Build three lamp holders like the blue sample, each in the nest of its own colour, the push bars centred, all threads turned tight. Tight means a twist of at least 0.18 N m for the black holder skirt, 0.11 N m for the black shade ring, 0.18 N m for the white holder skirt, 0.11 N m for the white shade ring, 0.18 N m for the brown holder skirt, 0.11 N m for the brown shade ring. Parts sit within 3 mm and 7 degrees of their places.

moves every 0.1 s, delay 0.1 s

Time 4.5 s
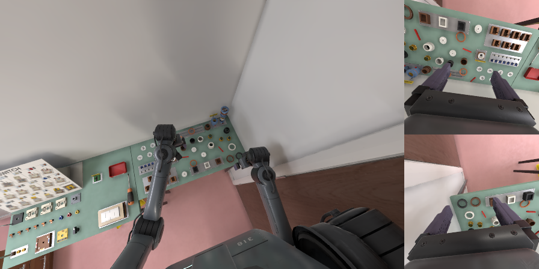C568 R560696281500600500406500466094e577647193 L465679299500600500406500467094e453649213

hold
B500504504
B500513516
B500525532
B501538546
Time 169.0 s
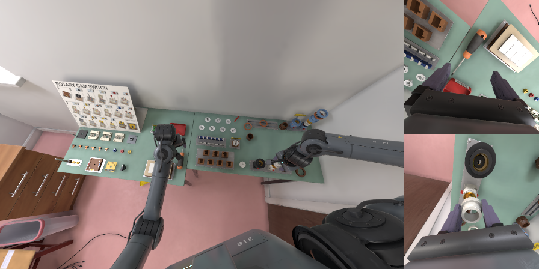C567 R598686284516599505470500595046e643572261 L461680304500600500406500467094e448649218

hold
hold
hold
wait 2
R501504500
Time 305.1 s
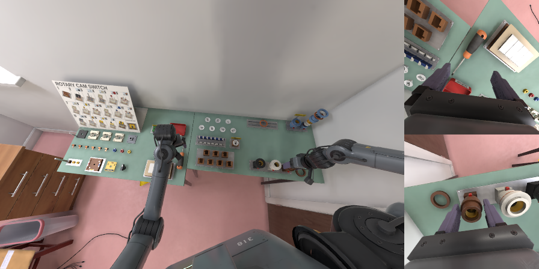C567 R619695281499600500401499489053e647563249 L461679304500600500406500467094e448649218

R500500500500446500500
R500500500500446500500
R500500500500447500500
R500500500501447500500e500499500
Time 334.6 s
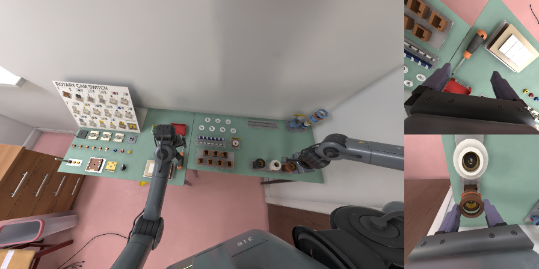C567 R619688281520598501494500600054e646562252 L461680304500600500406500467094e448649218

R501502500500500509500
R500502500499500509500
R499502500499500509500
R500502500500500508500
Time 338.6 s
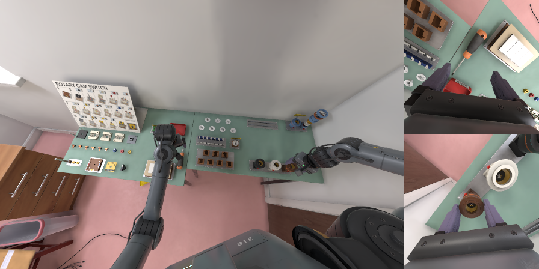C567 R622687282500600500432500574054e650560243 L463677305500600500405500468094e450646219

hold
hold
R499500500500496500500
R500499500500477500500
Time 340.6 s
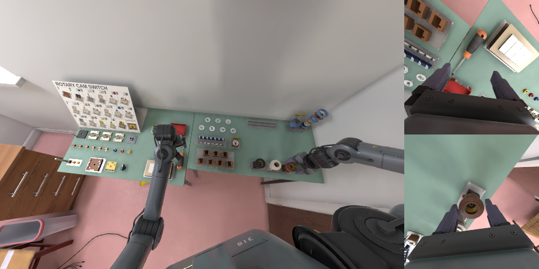C567 R619690281500600500572500430061e647560247 L461680303500600500406500467094e448649218

R500500500500447500500
R500500500500447500500
R500500500500447500500
R500500500500446500500
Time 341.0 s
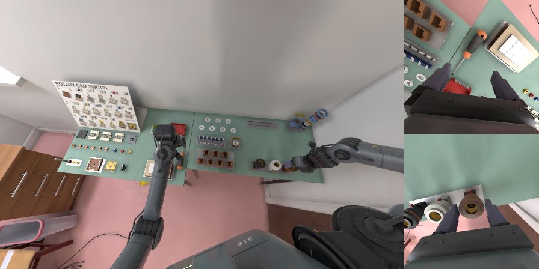C567 R619690281500600500600500504061e647559247 L461679304500600500406500467094e448649218

R500500500500446500500
R500500500500446500500e500501500
R500500500500446500500
R500500500500447500500
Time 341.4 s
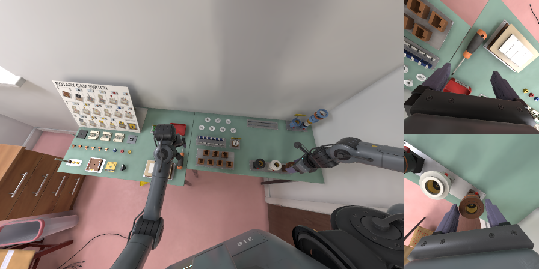C567 R622687282500600500566500575061e649556248 L463677305500600500405500468094e450646219

R500500500500447500500
R500500500500446500500
R500500500500449500483
R500499500500465500500
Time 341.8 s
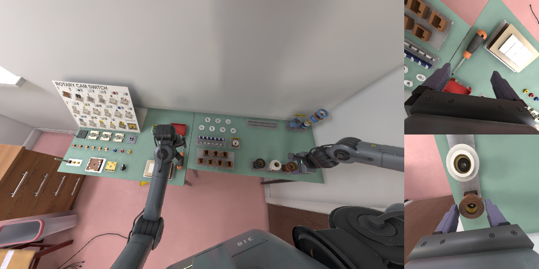C567 R622687282500600500492500600061e648555250 L463677305500600500405500468094e450646219

R499499500500483500500
R500500500500494500500
R500500500
hold
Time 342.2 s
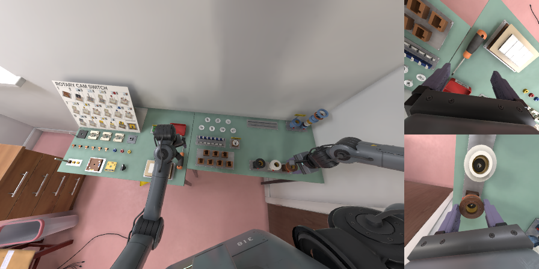C567 R619690281500600500476500597053e646558249 L461679304500600500406500467094e448649218

hold
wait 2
R500500500500522500500
R500500500500545500500e502502495
R500500500500553500500
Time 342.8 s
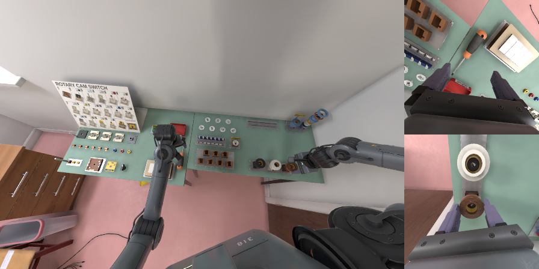C567 R619690281500600500499500600053e646558249 L461679304500600500406500467094e448649218

R500500500500554500500
R500500500500554500500
R500500500500553500500
R500500500500553500500
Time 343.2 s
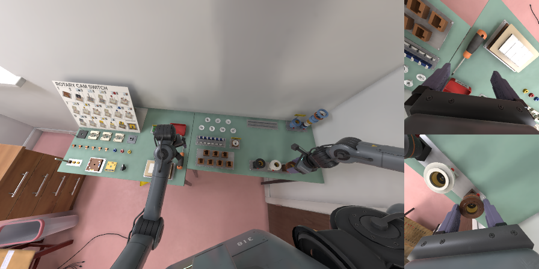C567 R621687282500600500579500561053e649556249 L463677305500600500405500468094e450646219

R500500500500554500500e501503497
R500500500500554500500
R499500500500553500500
R499501500500553500500
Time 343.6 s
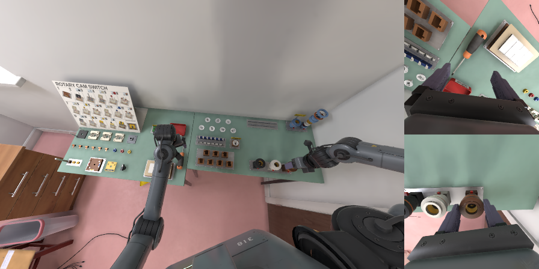C567 R619690281500600500599500485053e647560247 L461680304500600500406500467094e448649218

R499501500500554500500
R499500500500554500500e501502497
R499501500501553500500
R499501500501553500500
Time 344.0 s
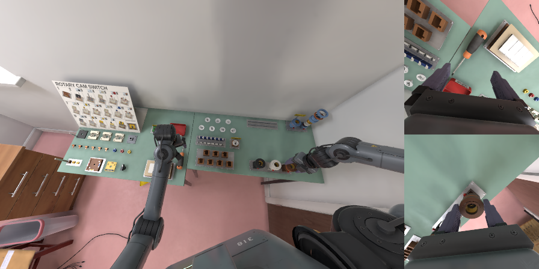C567 R621687282501600500556500417053e649558247 L463677305500600500405500468094e450647219

R499501500500554501500
R499501500500554501500e501503497
R499501500500553501500
R499501500500553500500
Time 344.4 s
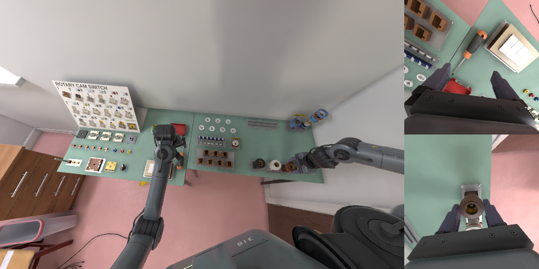C567 R621687282500600500478500402053e649558246 L463677305500600500405500468094e450646219

R500501500500554500500
R500501500500554500500
R500501500500553500500e501504497
R500501500500554500500
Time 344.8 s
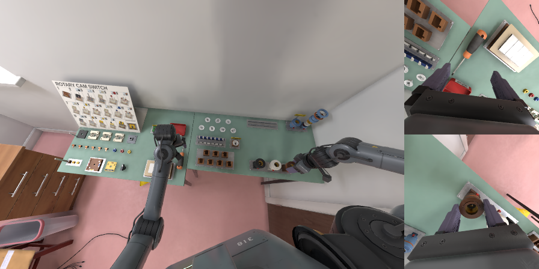C567 R621687282500600500414500449053e650559245 L463677305500600500405500468094e450646219

R500501500501554500500
R500501500501553500500
R500501500500553500500
R500501500500554500500e501504497
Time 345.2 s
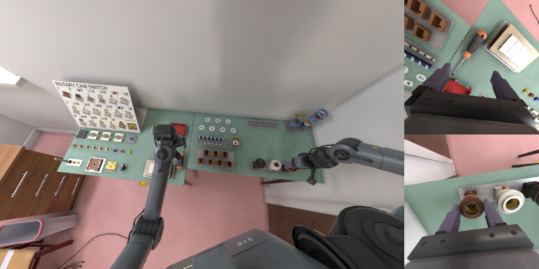C567 R619690281500600500404500527053e647562244 L461680304500600500406500467094e448649218

R500501500500551500500
R500501500500535500500
R500501500500517500510
R500501500500506500507
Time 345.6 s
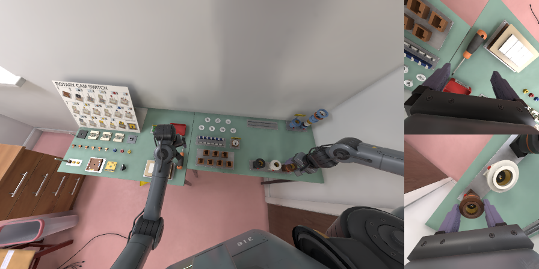C567 R619690281500600500431501573053e648563243 L461680304500600500406500467094e448649218

hold
hold
hold
R500500500500500500500
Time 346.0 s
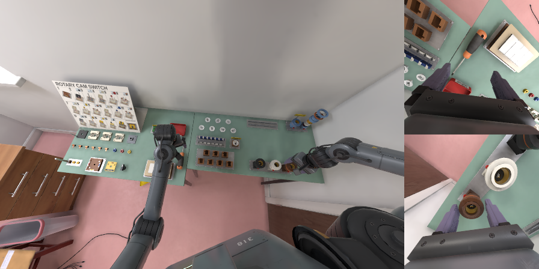C567 R619691281500600500432500574060e648563243 L461680304500600500406500467094e448649218

R500499500500496500500
R500499500500477500500
R500500500500457500500
R500501500500449500500
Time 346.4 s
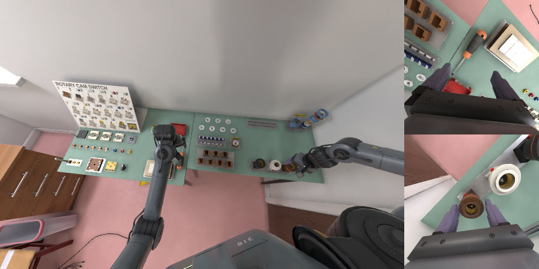C567 R619691281500600500412500547060e648563244 L461680304500600500406500467094e448649218

R500500500500447500500e500499500
R500500500500446500500
R500500500500446500500
R500500500500446500500
